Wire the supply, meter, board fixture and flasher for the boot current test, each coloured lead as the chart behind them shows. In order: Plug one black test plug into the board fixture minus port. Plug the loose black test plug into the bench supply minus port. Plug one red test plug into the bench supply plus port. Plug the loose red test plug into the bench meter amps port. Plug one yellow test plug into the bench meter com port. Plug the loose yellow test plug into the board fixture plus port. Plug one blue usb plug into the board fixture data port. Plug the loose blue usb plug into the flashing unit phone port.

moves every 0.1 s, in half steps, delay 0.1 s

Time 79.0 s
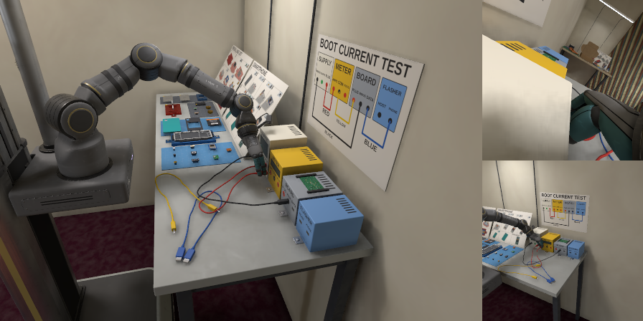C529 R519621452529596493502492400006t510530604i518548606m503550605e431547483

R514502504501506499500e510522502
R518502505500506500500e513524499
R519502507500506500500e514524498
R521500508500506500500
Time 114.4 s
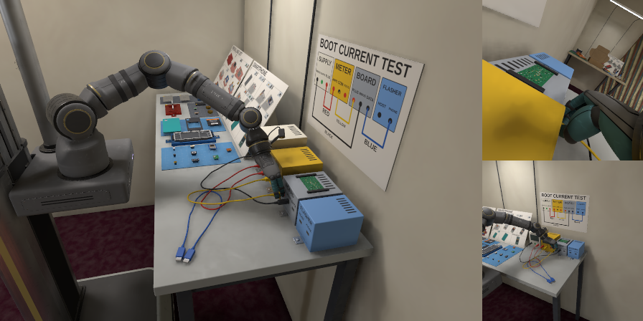C529 R529621425531595497512493401006t511532603i518549606m503551605e440550475

hold
Rt511533480
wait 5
Rt511532482
Rt505516493i499487495m501494497
Rt499500500i500501500m500501500
Rt500499500
R500500500t501499500i499501500m500501500
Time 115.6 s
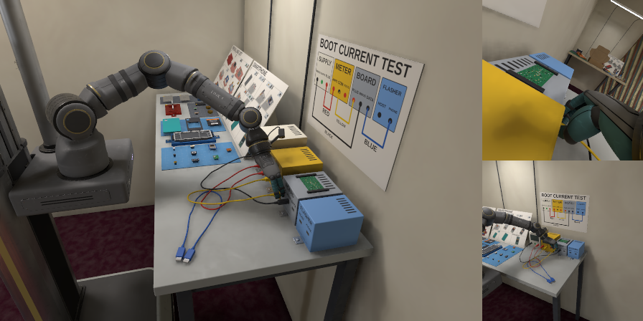C529 R529621424531595497513493401009t511530604i519551606m503552606e440550475

Rt501498500i500501500m500501500
Rt501497500i500502500m500503500
Rt501494500i500505499m500505499
Ri499504499
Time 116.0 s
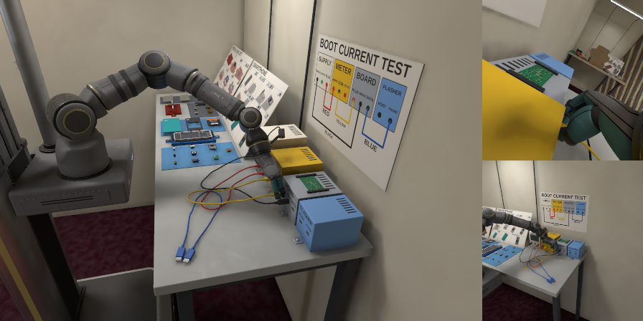C529 R529621425531595497512493401014t512527604i518553606m503555606e440550475

Ri499502499m501502500
Rt500499501
R497492497500498500500i500499500
R489484497500492500500
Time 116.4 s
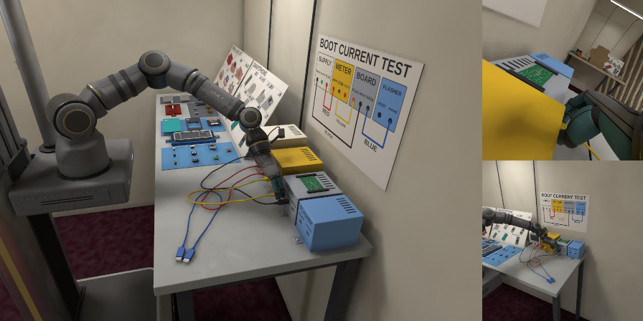C529 R529621425531595497512493401021t512523604i517556605m504557605e440550475

R482470495501486499500m500499500
R475460493500482497500m500498500
R475458493500482497500
R479466495500484500500
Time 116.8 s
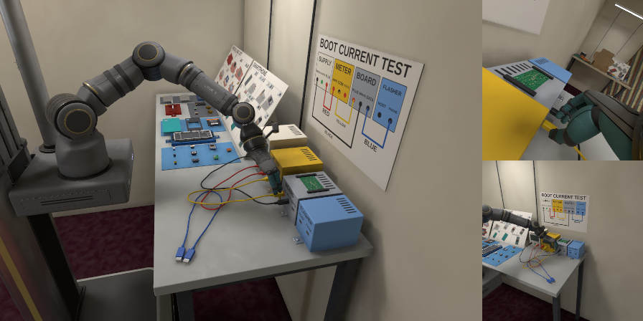C529 R526616424532595500521493402020t512523605i518555605m504556605e436544475

R486478494500488500500
hold
R497496497
R500498500
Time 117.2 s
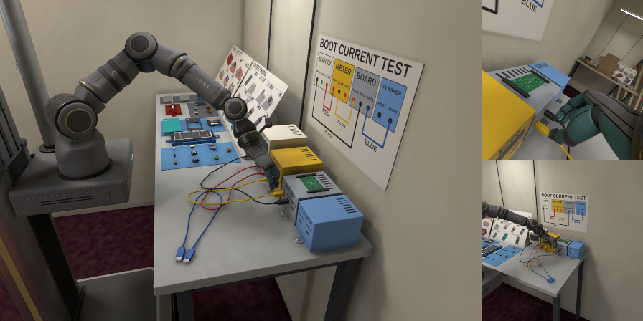C529 R523612423532595502527493404019t512524605i518555605m504555605e433538474

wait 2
Rt500499500i500502501m500499500
Rt500491501i499511502m500491493
Rt500479501i497523501m501484479
Rt501471499i496528498m501485467
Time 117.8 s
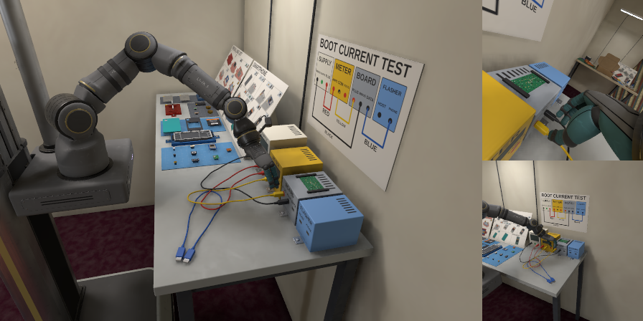C529 R523612423532595502527493404025t512519605i517562607m504549601e433538474

Rt500475497i496522496m502492468
Rt501485497m501499481
Rt500493498m500499491
Rm500499496
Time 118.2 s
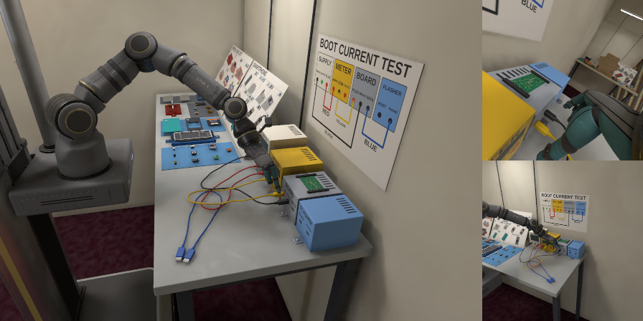C529 R523612423532595502527493404059t513491603i513587605m505537564e433538474

hold
Rm500500499
hold
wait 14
B501497499
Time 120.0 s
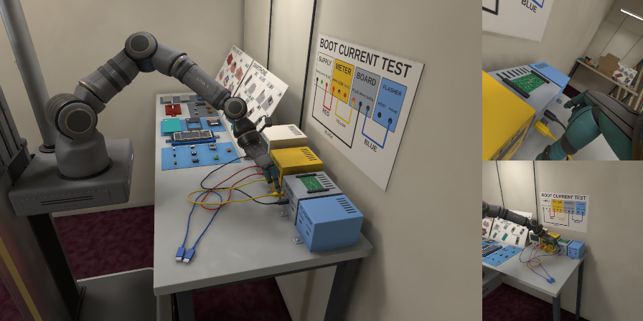C529 R523612423532595502527493404060t512490603i513588604m505536562e433538474

B505490496
B509483494
B509484494
hold
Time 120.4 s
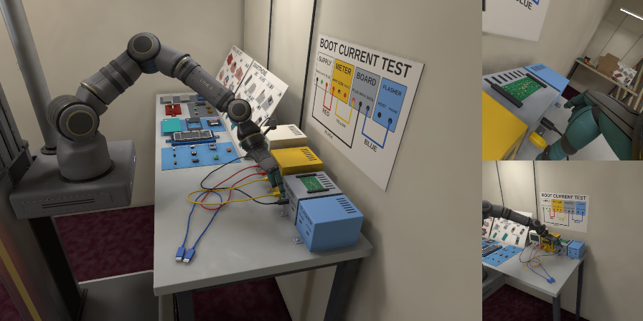C529 R527612417532595502526493404060t512490603i513588604m505536562e436538471

hold
hold
hold
hold
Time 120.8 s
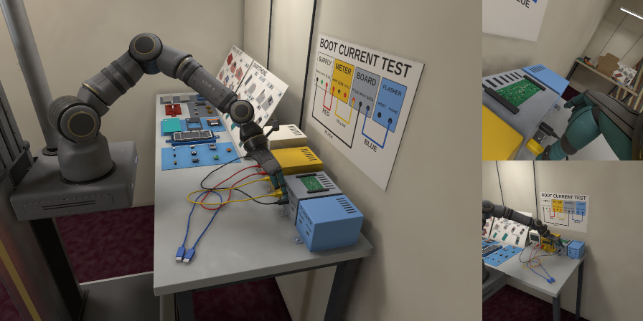C529 R528612416532595502526493404060t512490603i513588604m505536562e438538469

hold
hold
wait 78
B500500492
B500500476
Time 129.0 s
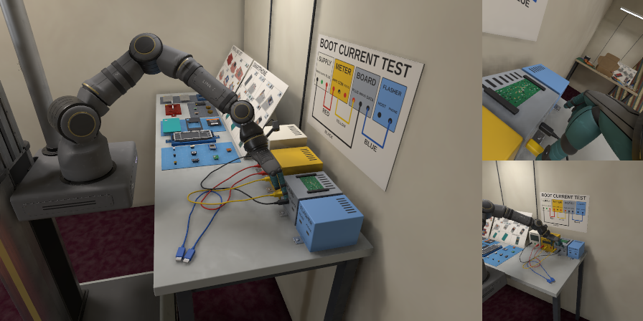C529 R528612416532595502525493404060t512490603i513588604m505536562e438538469

B500500460
B500500447
B500500437
B500500433
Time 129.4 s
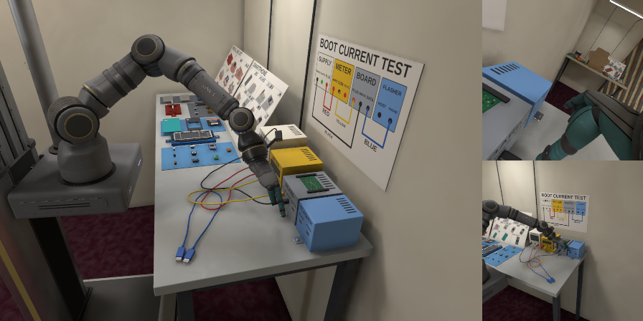C529 R524612397532595497513493401060t512490603i513588604m505536562e441538462

B500500436
B500500444
B500500456
B500500472
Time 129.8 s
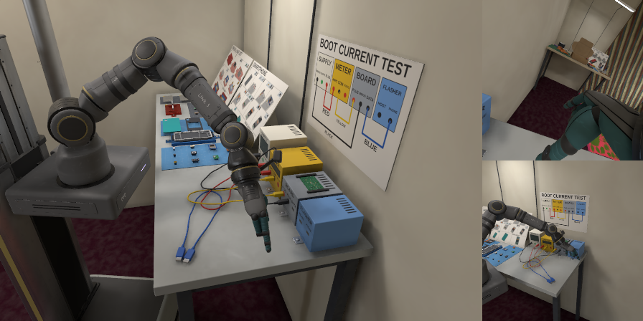C529 R516612371531595492495493400060t512490603i513588604m505536562e446538450

hold
hold
hold
hold
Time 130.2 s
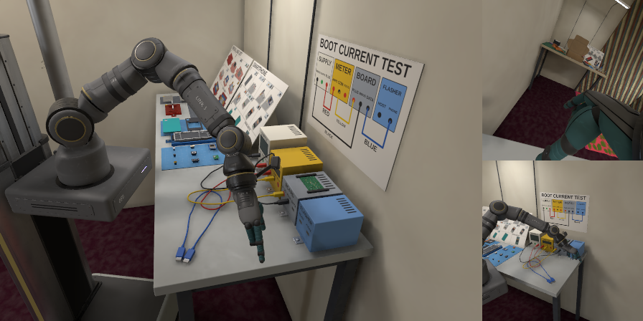C529 R514612367531595491491493401060t512490603i513588604m505536562e447538446

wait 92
R493500501500508500500t500511501i500494501
R484502506501520499500t500516501i500489501
R473504511500536497500t500516501i500488500
R462506518500548497500t500514500i500492499
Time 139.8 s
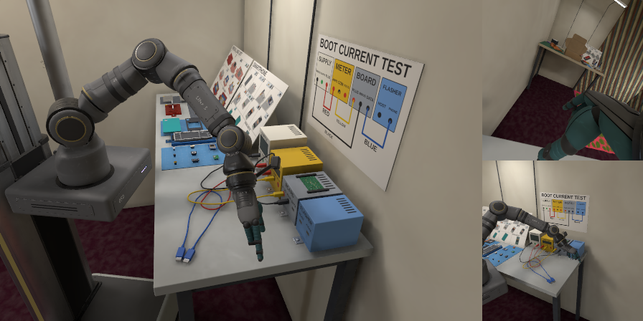C529 R512612367531595489487493401048t513499604i513581606m505536562e447539448

R452508522500562497500t500513500i500492499
R446510524500572497500t500512500i500489500
R442510525500578497500i500488500
R439510525500582497500t500501500i500495500e512534508
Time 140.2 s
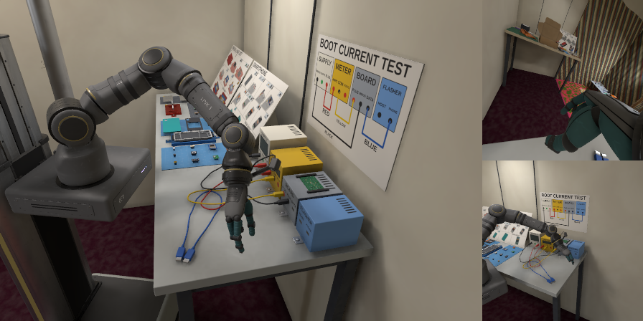C529 R505613370528594480454494412025t513515604i513568605m505536562e448545455

R439510525500582497500t500502500i500495500
R439512525503582497500t500503499i500495499
R439512525503582497500t502515496i502484496m500500498
R439512525503582497500t500501500i500498500m500500501
